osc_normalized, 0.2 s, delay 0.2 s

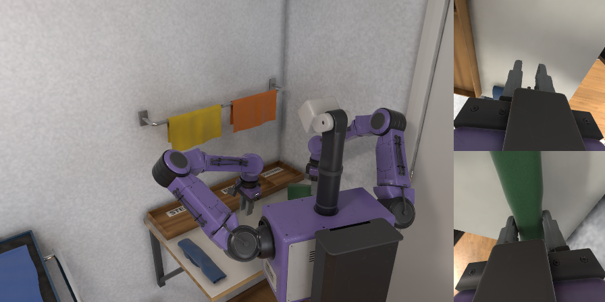R 512 -219 94, 0 0 -100, 78 -62 0, 42. L 399 129 142, 13 5 -99, -93 -34 -14, 24. Base. Camera -752 485 1001, 87 -22 -45, -26 -97 -3

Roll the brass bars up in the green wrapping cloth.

[0.039, -0.067, -0.007, 0.006, -0.011, -0.159, 0.28, 0.000, 0.000, 0.000, 0.000, 0.000, 0.000, 0.48, 0.000, 0.000, 0.000]
